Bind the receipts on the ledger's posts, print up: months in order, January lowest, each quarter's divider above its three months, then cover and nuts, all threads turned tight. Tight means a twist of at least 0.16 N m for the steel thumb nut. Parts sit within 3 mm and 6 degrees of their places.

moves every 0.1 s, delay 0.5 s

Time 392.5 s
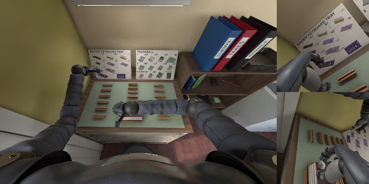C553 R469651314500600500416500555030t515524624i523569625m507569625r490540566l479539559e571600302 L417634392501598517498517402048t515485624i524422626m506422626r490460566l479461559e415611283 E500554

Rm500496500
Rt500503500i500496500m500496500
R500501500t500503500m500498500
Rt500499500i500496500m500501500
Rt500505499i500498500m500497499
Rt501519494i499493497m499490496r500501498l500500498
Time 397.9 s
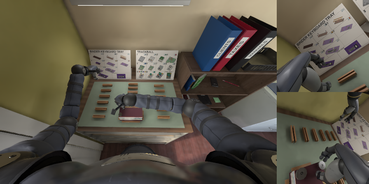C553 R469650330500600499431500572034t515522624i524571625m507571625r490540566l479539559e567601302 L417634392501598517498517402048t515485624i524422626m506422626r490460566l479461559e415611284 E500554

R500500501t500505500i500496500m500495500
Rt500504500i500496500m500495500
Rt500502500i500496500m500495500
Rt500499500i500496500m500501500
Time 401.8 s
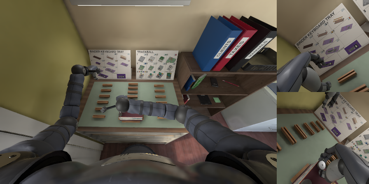C553 R469651331500600500470500595020t508529624i524563625m506565625r490543556l478541551e558607296 L417634392501598517498517402048t515485624i524422626m506422626r490460566l479461559e415611283 E500554

R500499500l501500502
Rt502500500r500501503
R500496500r500500502l500500502
R500490500l500500502
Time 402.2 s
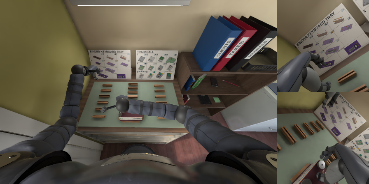C553 R469651331500600499470500595043t512518624i523576625m506576626r490541559l479539554e558607296 L417634392501598517498517402048t515485624i524422626m506422626r490460566l479461559e415611283 E500554

R502479500r500499501
R505467499r500499501e502489510
R516464498l500500501e512488511
R530470496r500499501e526492506
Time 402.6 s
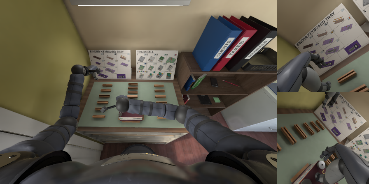C553 R469651331500600499470500595044t515517624i524576626m506577626r490542563l479539557e558607297 L417634392501598517498517402048t515485624i524422626m506422626r490460566l479461559e415611283 E500554

R541478494e536495500
R547484494e542494496
R548487494
R547488494
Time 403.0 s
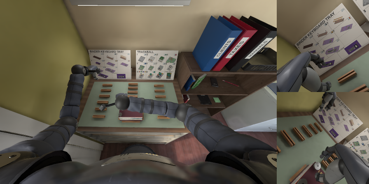C553 R470642330499600500470500595044t515517624i524576626m506577626r490541565l479539559e559605299 L417634392501598517498517402048t515485624i524422626m506422626r490460566l479461559e415611283 E500554

R545489493
R544489493
R536490495e535487489
R525493497
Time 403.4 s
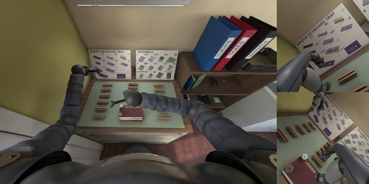C553 R487631328499600500470500595044t515517624i524576626m506577626r490540566l478539560e573602299 L417634392501598517498517402048t515485624i524422626m506422626r490460566l479461559e415611283 E500554

R513496499
R504499500
R500500500
hold
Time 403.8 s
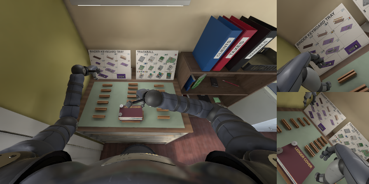C553 R507626325499600500470500595044t515517624i524576626m506577626r490540566l478539560e593598293 L417634392501598517498517402048t515485624i524422626m506422626r490460566l479461559e415611283 E500554

hold
hold
hold
hold
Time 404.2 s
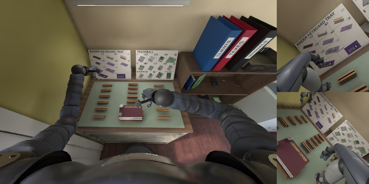C553 R514624324499600500470500595044t515517624i524576626m506577626r490540566l478539560e600595291 L417634392500598517498517402048t515485624i524422626m506422626r490460566l479461559e414611283 E500554

hold
hold
hold
hold
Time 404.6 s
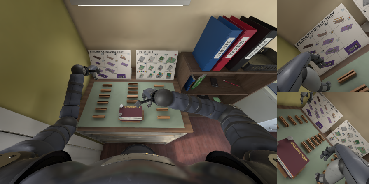C553 R514624324500600499470500595044t515517624i524576626m506577626r490540566l478539560e600595291 L417634392500598517498517402048t515485624i524422626m506422626r490460566l479461559e414611283 E500554

hold
hold
hold
L500500500
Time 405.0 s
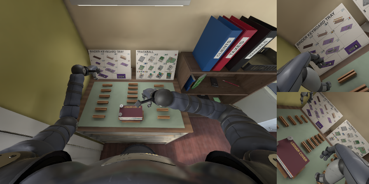C553 R514624324500600499470500595044t515517624i524576626m506577626r490540566l478539560e600595291 L417634392501598517498517402048t515485624i524422626m506422626r490460566l479461559e415611283 E500554

hold
hold
hold
hold
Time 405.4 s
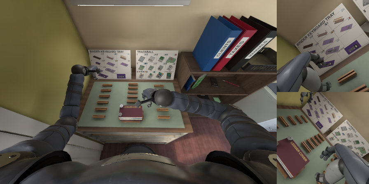C553 R514624324500600499470500595044t515517624i524576626m506577626r490540566l478539560e600595291 L417634392501598517498517402048t515485624i524422626m506422626r490460566l479461559e415611283 E500554

done
